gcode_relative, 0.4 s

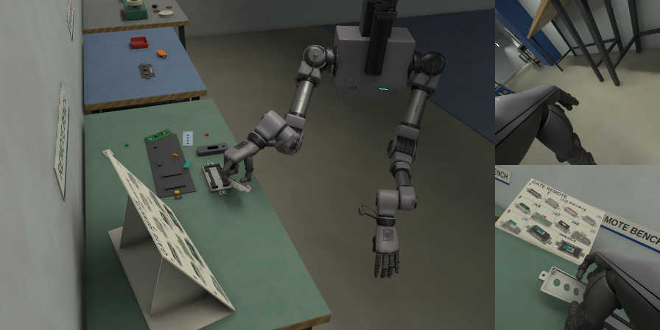R 660 -471 850, 37 -15 -92, 48 -81 33, 23, tips 15 20 109, 23 73 110, 5 45 64, -12 43 57, -28 40 52. L 622 28 517, 0 0 -100, -100 -1 0, 96, tips 15 12 123, 26 -105 124, 5 -106 125, -16 -106 122, -40 -102 103. Base. Camera 1743 -323 1673, -82 -8 -57, -10 99 0

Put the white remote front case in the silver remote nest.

T1 G91 G1 X-59.9 Y-46.4 Z-7.4 A8.2 B11.0 C-10.9 S8.4
